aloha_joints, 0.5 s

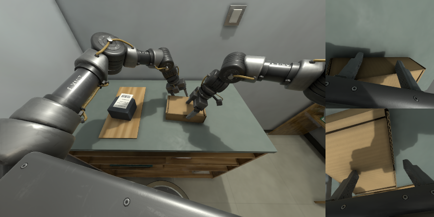R joints 100 17 -104 94 -56 15 74, 535 -23 78, -3 39 -92, -99 -13 -2, 97. L joints 100 8 -120 66 -42 27 -13, 654 30 45, 6 -42 -91, 12 -90 42, 70. Torso joints 719. Base. Head 14 49. Camera 125 19 532, 63 16 -76, 25 -97 0
[1.737, 0.147, -2.086, 1.158, -0.726, 0.479, -0.221, 0.64, 1.747, 0.300, -1.817, 1.643, -0.971, 0.265, 1.293, 0.88, 0.719, 0.000, 0.000, 0.000, 0.248, 0.859]

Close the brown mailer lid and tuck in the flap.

[1.737, 0.147, -2.103, 1.164, -0.705, 0.478, -0.210, 0.64, 1.737, 0.294, -1.829, 1.634, -0.966, 0.275, 1.290, 0.88, 0.745, 0.000, 0.000, 0.000, 0.246, 0.859]
